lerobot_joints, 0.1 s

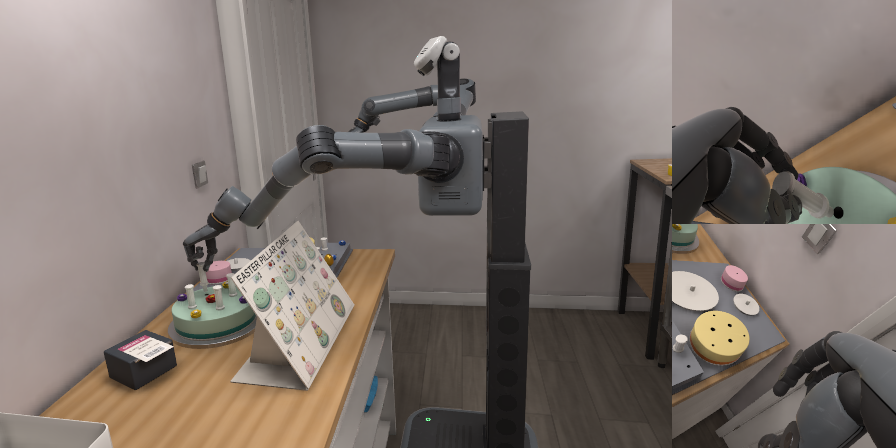R joints 75 127 -77 119 124 -49 -22, 458 -458 322, -1 0 -100, 90 43 -1, 22, tips 17 20 124, 26 73 125, 6 43 75, -13 40 67. L joints 92 59 -117 85 54 -37 85, 736 279 164, 7 7 -99, -98 -19 -9, 2, tips 16 -34 123, 25 -61 124, 6 -45 63, -14 -43 56. Torso joints 732. Base. Camera -22 1496 671, 26 -92 -29, -96 -25 -8
{"right_j1.pos": 75.1, "right_j2.pos": 126.8, "right_j3.pos": -76.9, "right_j4.pos": 119.2, "right_j5.pos": 123.9, "right_j6.pos": -49.3, "right_j7.pos": -22.1, "right_grip.pos": 23, "right_thumb_x.pos": 16.9, "right_thumb_y.pos": 19.5, "right_thumb_z.pos": 123.5, "right_index_x.pos": 25.9, "right_index_y.pos": 72.7, "right_index_z.pos": 124.6, "right_middle_x.pos": 5.6, "right_middle_y.pos": 43.4, "right_middle_z.pos": 74.5, "right_ring_x.pos": -13.1, "right_ring_y.pos": 40.4, "right_ring_z.pos": 66.7, "left_j1.pos": 92.1, "left_j2.pos": 59.0, "left_j3.pos": -117.4, "left_j4.pos": 85.2, "left_j5.pos": 53.6, "left_j6.pos": -37.1, "left_j7.pos": 85.1, "left_grip.pos": 3, "left_thumb_x.pos": 16.3, "left_thumb_y.pos": -33.7, "left_thumb_z.pos": 122.8, "left_index_x.pos": 24.7, "left_index_y.pos": -60.6, "left_index_z.pos": 124.5, "left_middle_x.pos": 5.6, "left_middle_y.pos": -44.7, "left_middle_z.pos": 63.4, "left_ring_x.pos": -13.6, "left_ring_y.pos": -42.8, "left_ring_z.pos": 56.3, "t1.pos": 732.0, "forward.pos": 0.0, "left.pos": 0.0, "turn_left.pos": 0.0}

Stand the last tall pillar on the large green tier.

{"right_j1.pos": 75.1, "right_j2.pos": 126.8, "right_j3.pos": -76.9, "right_j4.pos": 119.2, "right_j5.pos": 124.0, "right_j6.pos": -49.3, "right_j7.pos": -22.1, "right_grip.pos": 24, "right_thumb_x.pos": 17.2, "right_thumb_y.pos": 19.5, "right_thumb_z.pos": 123.5, "right_index_x.pos": 26.3, "right_index_y.pos": 72.7, "right_index_z.pos": 124.6, "right_middle_x.pos": 5.6, "right_middle_y.pos": 43.7, "right_middle_z.pos": 74.3, "right_ring_x.pos": -13.3, "right_ring_y.pos": 40.5, "right_ring_z.pos": 66.2, "left_j1.pos": 92.0, "left_j2.pos": 58.8, "left_j3.pos": -117.3, "left_j4.pos": 85.1, "left_j5.pos": 53.4, "left_j6.pos": -37.2, "left_j7.pos": 85.4, "left_grip.pos": 0, "left_thumb_x.pos": 20.0, "left_thumb_y.pos": -49.7, "left_thumb_z.pos": 117.0, "left_index_x.pos": 23.7, "left_index_y.pos": -44.5, "left_index_z.pos": 118.3, "left_middle_x.pos": 5.6, "left_middle_y.pos": -44.2, "left_middle_z.pos": 63.7, "left_ring_x.pos": -13.5, "left_ring_y.pos": -42.8, "left_ring_z.pos": 56.2, "t1.pos": 731.9, "forward.pos": 0.0, "left.pos": 0.0, "turn_left.pos": 0.0}
